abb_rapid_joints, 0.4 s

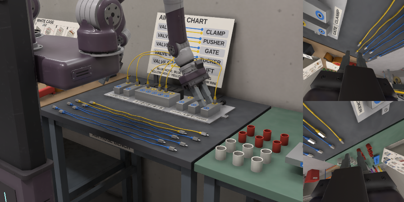R joints 2 51 26 92 -79 32 2, 437 -320 118, 3 -52 -85, 95 -26 19, 24. L joints -16 52 27 87 -49 37 -11, 426 187 117, -4 48 -87, -96 -26 -10, 24. Torso joints 907. Base. Camera -730 -1020 621, 73 59 -34, 63 -78 -2
T_ROB_R: MoveAbsJ [2.3,51.3,26.2,92.5,-79.4,31.8,2.3], vmax, fine, tool0;
T_ROB_R: g_MoveTo 23.6;
T_ROB_L: MoveAbsJ [-16.3,51.7,26.7,87.1,-49.3,36.6,-11.4], vmax, fine, tool0;
T_ROB_L: g_MoveTo 24.3;
Set_torso [906.8];
Set_base [0.0,0.0,0.0];

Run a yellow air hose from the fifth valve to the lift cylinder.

T_ROB_R: MoveAbsJ [-2.2,59.1,28.7,88.4,-85.4,42.1,1.0], vmax, fine, tool0;
T_ROB_L: MoveAbsJ [-19.3,59.4,29.6,82.7,-60.2,44.7,-7.9], vmax, fine, tool0;
Set_base [-0.1,0.0,0.0];
